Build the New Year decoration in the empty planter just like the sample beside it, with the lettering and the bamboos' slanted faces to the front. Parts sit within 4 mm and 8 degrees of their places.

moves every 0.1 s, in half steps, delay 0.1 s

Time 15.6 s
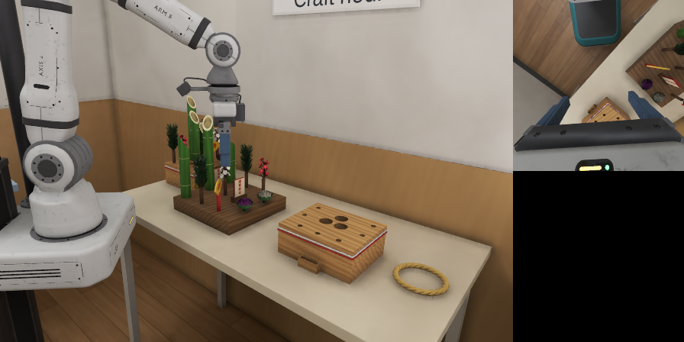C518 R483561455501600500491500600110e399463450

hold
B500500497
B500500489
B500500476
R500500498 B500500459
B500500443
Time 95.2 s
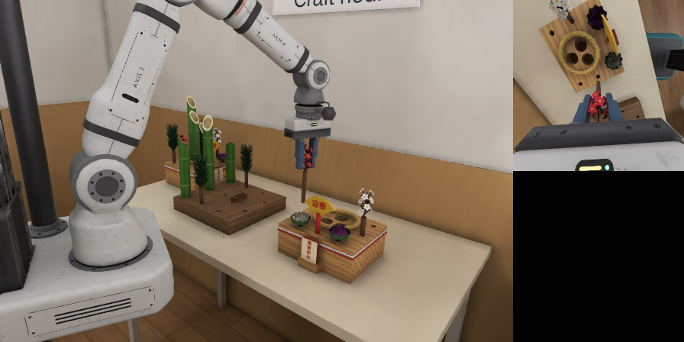C518 R533575480500600500412500453027e462471442

hold
hold
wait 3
R503512495
R506524490
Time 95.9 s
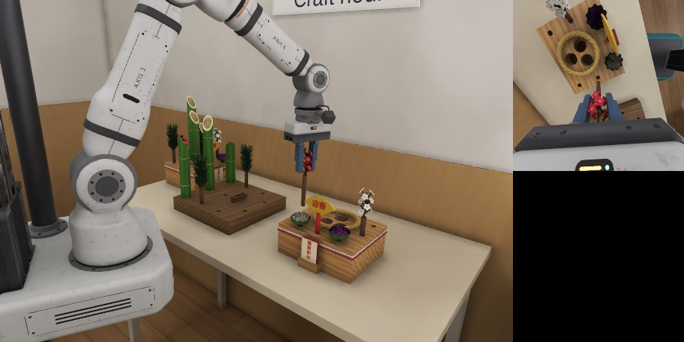C518 R533576480500600500412500453027e463471442

R506528490
R503524495
R501522498
R501524498
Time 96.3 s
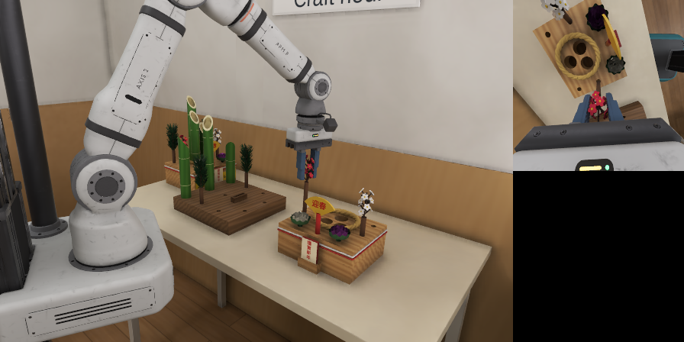C518 R534581479500600500412500453027e465473443

R500534500
R498542499
R498542499
R500532500
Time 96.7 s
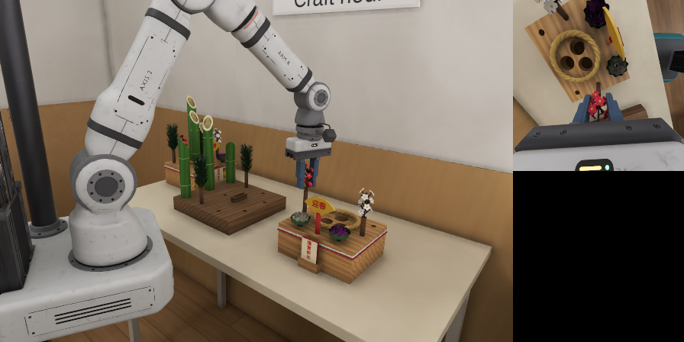C518 R534589478500600500412500453027e469475445

R500518500
hold
hold
hold
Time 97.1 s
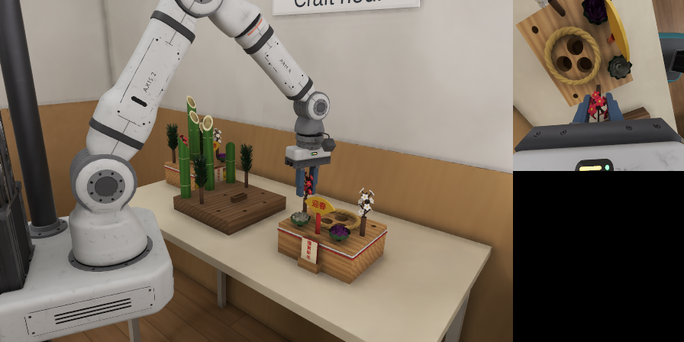C518 R534592478500600500412500453027e470475445

hold
hold
hold
R500502500500500500515
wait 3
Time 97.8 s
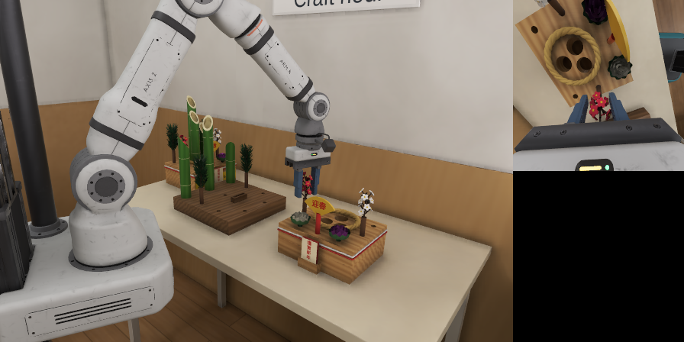C518 R534592478500600500412500453042e470476446

hold
hold
hold
R500480500
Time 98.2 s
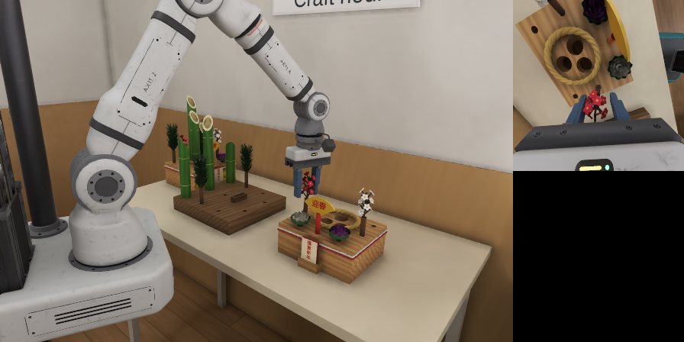C518 R534592478500600500412500453042e470476446

R500458500
R500432500
R494422501
R473428516
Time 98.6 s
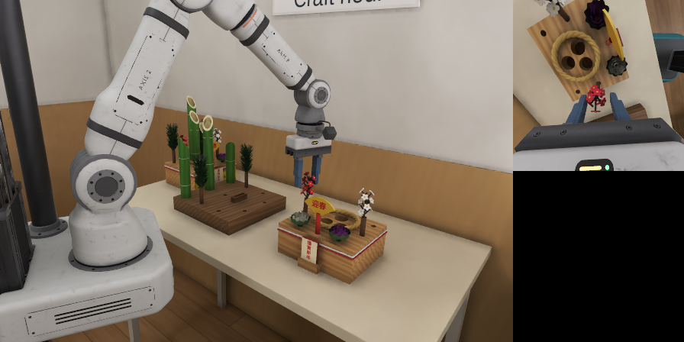C518 R534581479500600500412500453042e464472443

R445444532500496500511
R420466545500494500500
R408480549500494500500
R403490550500494500500
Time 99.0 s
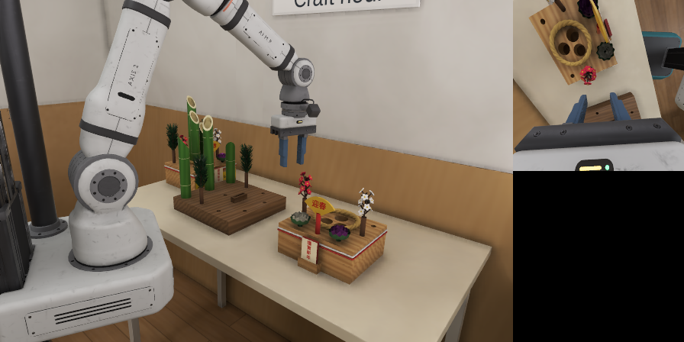C518 R520572486501600500413500450051e453468441

R403494553499494502500
R403494553501494503500
R403494553502494501500
R403494550502492501500
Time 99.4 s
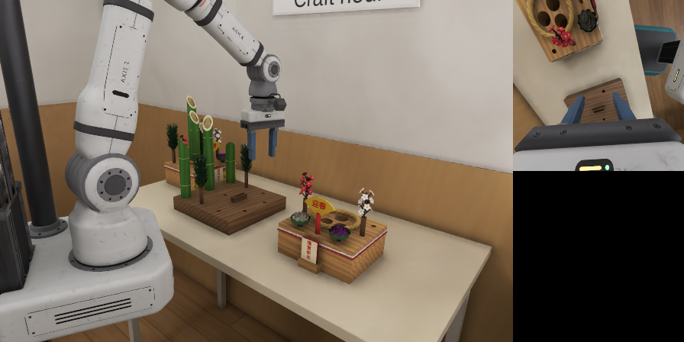C518 R500571497500600500416500446053e443465441

R402496552500492500500
R403496553499494502500
R403496553499494502500
R403496553502494501500
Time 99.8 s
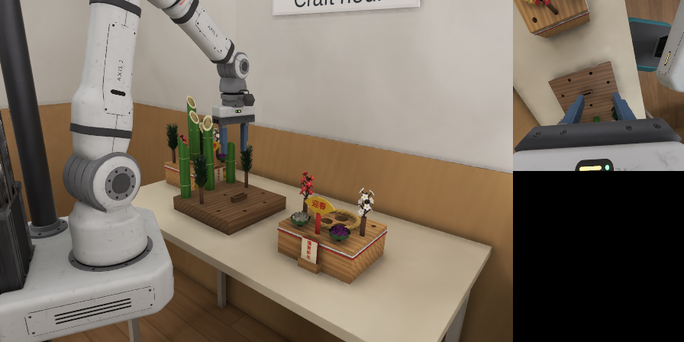C518 R480570508500600499418500442053e437464441

R405498554502494501500
R410504550502494501500
R420514545499494502500
R447526528
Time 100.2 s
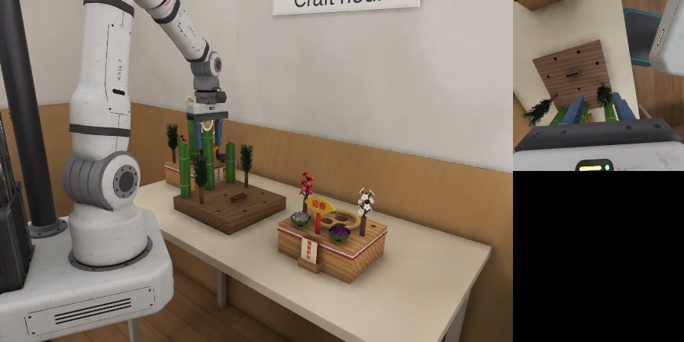C518 R462571517501600500421500439053e433465444

R477532514
R495524504502500501500
hold
hold
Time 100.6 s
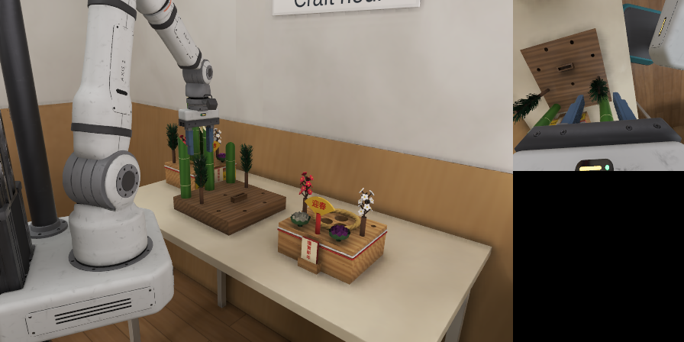C518 R459576519500600500421500438053e434465447

R501500498
hold
hold
hold
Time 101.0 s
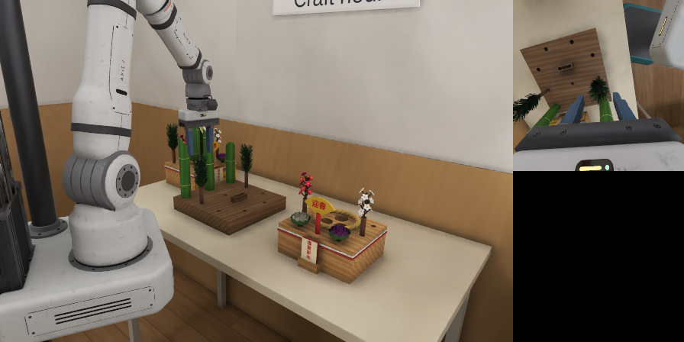C518 R459576519500600500421500438053e434465447

hold
hold
hold
hold
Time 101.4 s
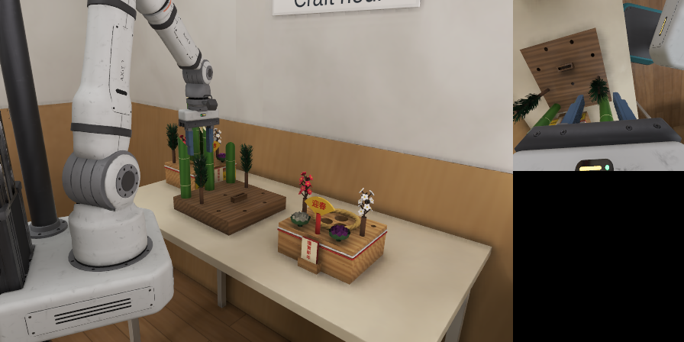C518 R459576519500600500421500438053e434465447

hold
hold
hold
hold
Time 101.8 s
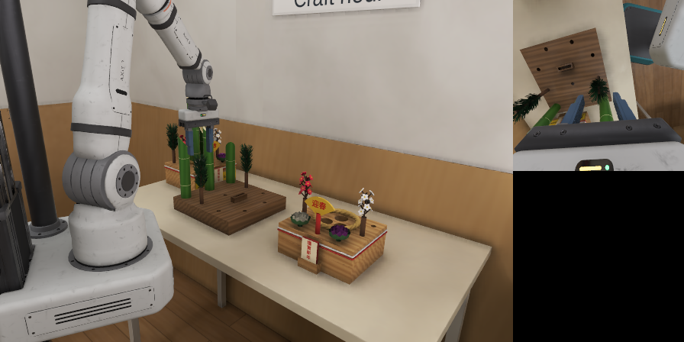C518 R459576519500600500421500438053e434465447

hold
hold
hold
R497514501
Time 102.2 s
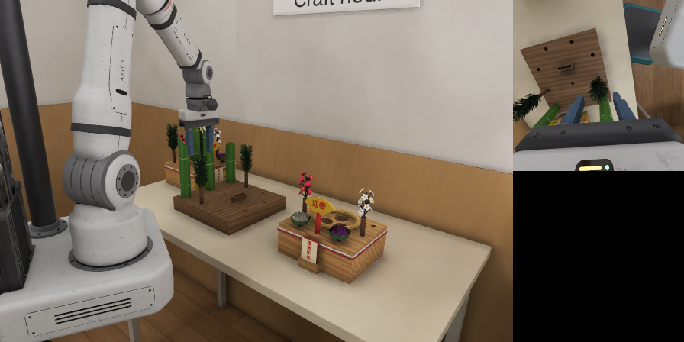C518 R459576519500600500421500438053e434465447

R497530501
R497552501
R499562502
R500566500
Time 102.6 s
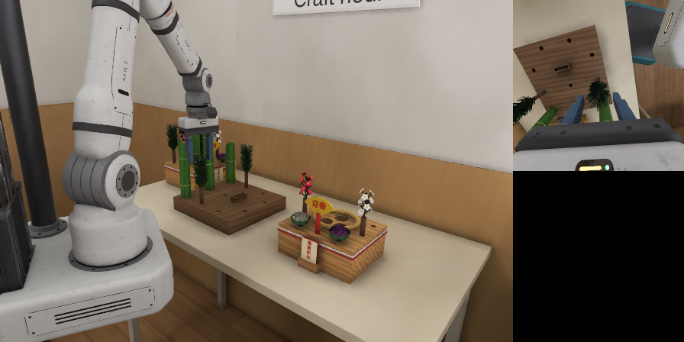C518 R458585519500600500421500438053e435467452

R500562500
R501550498
R498534499
R500516500
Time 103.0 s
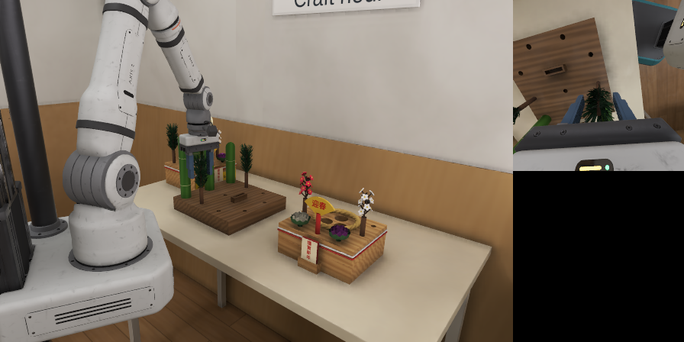C518 R458595519500600500421500438053e438470459

R500506500
hold
R500500500500500500497
R500498500500500500496
hold
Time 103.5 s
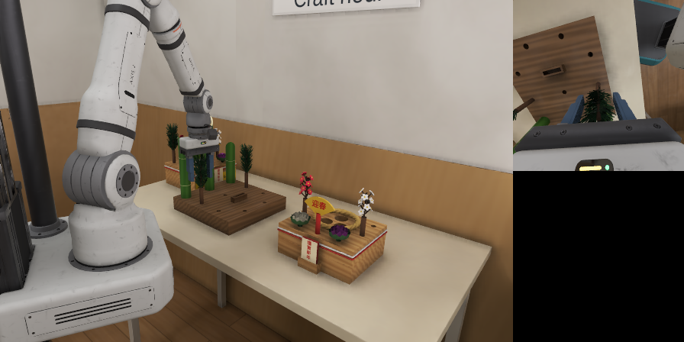C518 R458596519500600500421500438053e438470460

hold
R500500500500500500497
hold
R500500500500500500497
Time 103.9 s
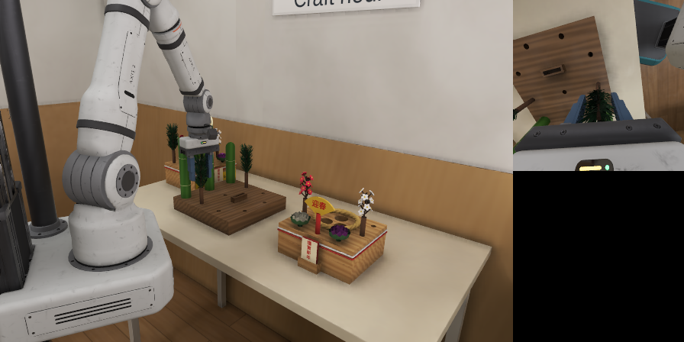C518 R458596519500600500421500438046e438470459

hold
R498500499500500500497
hold
R498500499500500500497
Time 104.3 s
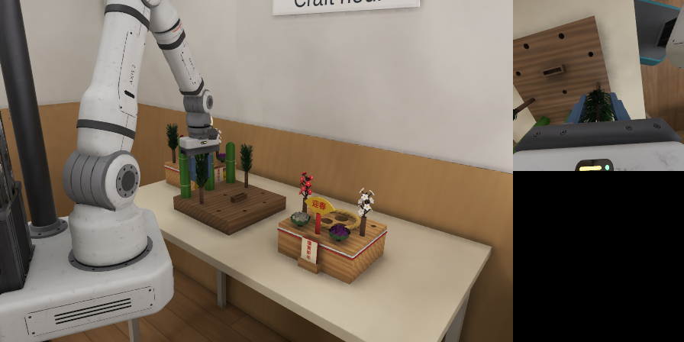C518 R458596519500600500421500438041e438470459

hold
hold
R500500500500500500497
hold
hold
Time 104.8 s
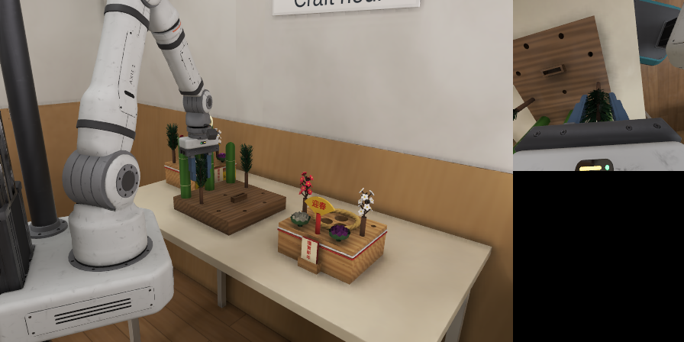C518 R458596519500600500421500438037e438470459

hold
R500496500499500502497
R500480500
R500458500500500500500
R500438500
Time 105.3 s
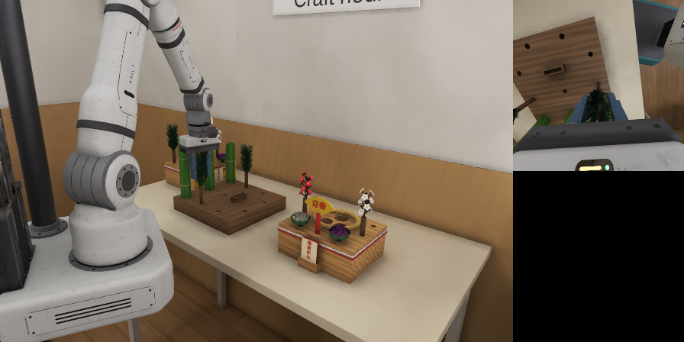C518 R458592519500600500421500438036e437469457

R506424499
R525418497500506500500
R551416494500514500500
R579434490500520500500
